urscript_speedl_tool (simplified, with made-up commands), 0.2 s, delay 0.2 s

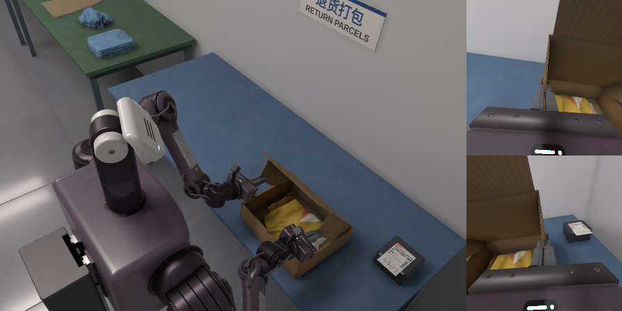R 308 1043 716, 79 26 55, 56 4 -83, 3. L 138 1043 945, 76 26 60, 63 -4 -78, 3. Base. Camera 2042, 2 70 71, 100 -4 0

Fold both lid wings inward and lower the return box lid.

right: speedl(in_tool([-0.005, 0.000, -0.002, -0.01, 0.03, 0.01]), a=5)
right: rq_move(246)
left: speedl(in_tool([-0.003, 0.002, -0.001, 0.00, 0.00, 0.00]), a=5)
left: rq_move(244)
set_base([0.000, 0.000, 0.00])
